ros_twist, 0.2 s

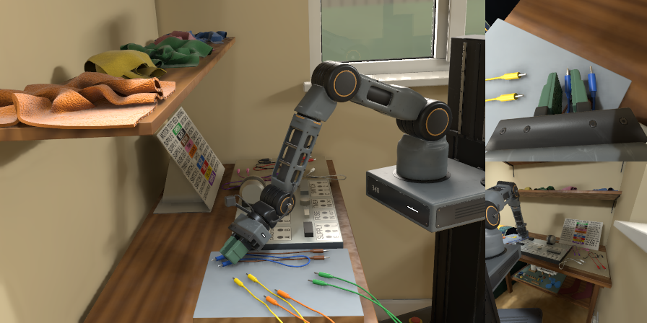R 671 45 47, 81 19 -56, 22 -97 -1, 17. Base. Camera 1025 1191 676, -32 -90 -31, -93 35 -6

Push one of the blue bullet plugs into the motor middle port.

twist: {linear: {x: 0.001, y: -0.003, z: -0.021}, angular: {x: 0.00, y: 0.00, z: 0.00}}
gripper: {position: 0.017}
cmd_vel: {linear: {x: 0.000, y: 0.000}, angular: {z: 0.00}}
